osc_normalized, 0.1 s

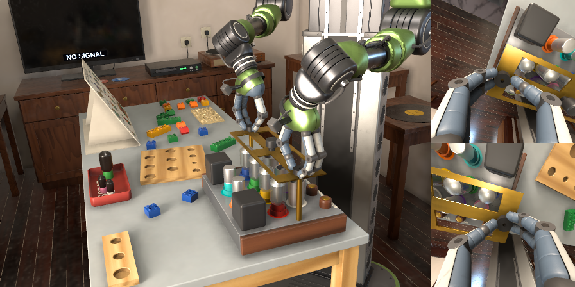R 266 -145 179, 0 0 -100, -37 -93 0, 16, tips 0 -17 144, 12 14 145, -12 18 147. L 458 65 179, 0 1 -100, -42 -91 -1, 23, tips 0 21 144, 12 -18 146, -12 -20 147. Base. Camera 1225 349 570, -78 -50 -38, -52 85 -6

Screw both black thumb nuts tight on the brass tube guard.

[0.000, 0.000, 0.000, 0.000, 0.000, 0.000, 0.99, 0.000, 0.000, 0.000, 0.000, 0.000, 0.000, 0.000, 0.000, 0.000, 0.003, 0.002, 0.001, 0.005, 0.002, 0.332, 0.61, 0.000, -0.015, 0.000, 0.000, 0.000, 0.000, 0.000, 0.000, 0.000, 0.000, 0.000, 0.000]
